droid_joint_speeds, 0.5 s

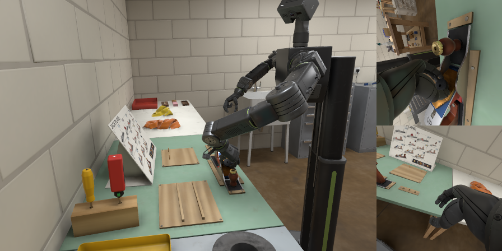R joints 51 101 -84 138 52 -22 58, 348 -281 1027, -3 37 -93, 100 9 0, 32, tips 12 17 104, 20 62 105, 5 62 106, -8 34 56, -18 34 49. L joints 58 65 -89 96 -65 73 -6, 373 247 917, 18 -69 -70, 95 -8 32, 26, tips 16 -20 104, 20 -58 105, 5 -59 106, -8 -35 48, -18 -34 44. Torso joints 844. Base. Camera 381 1232 1357, 15 -95 -27, -99 -14 -3

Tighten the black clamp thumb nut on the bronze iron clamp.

[0.00, 0.00, 0.00, 0.00, 0.00, 0.00, 0.00, 0.59, 0.000, 0.000, 0.000, 0.000, 0.000, 0.000, 0.000, 0.000, 0.000, 0.000, 0.000, 0.000, 0.000, 0.000, 0.000, 0.00, 0.00, 0.00, -0.01, 0.00, 0.00, 0.00, 0.65, 0.015, 0.025, 0.006, 0.003, -0.014, 0.002, -0.001, -0.018, 0.005, -0.002, -0.002, -0.001, 0.000, -0.002, -0.002, 0.000, 0.000, 0.000, 0.000]
